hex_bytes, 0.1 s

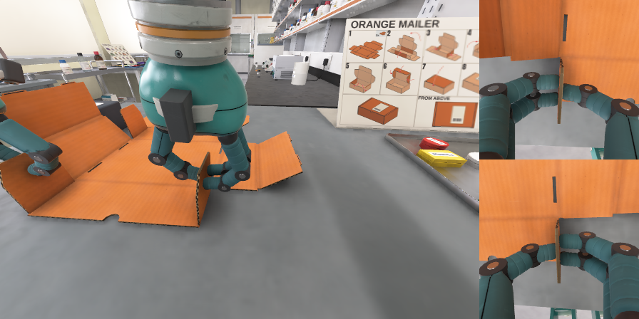R -46 146 164, -7 98 18, 100 8 -6, 0, tips 0 -8 129, 12 6 130, -12 6 130. L -291 148 180, 3 99 16, 100 -1 -7, 0, tips 0 9 129, 12 -6 130, -12 -6 130. Base. Head 0 34. Camera 192, 0 56 83, 100 0 0

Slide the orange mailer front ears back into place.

8078C37F37FA8017F7FFF8008008008008008008008008007F98C18018048007E7FFF800800800800800800800800800800800800800800
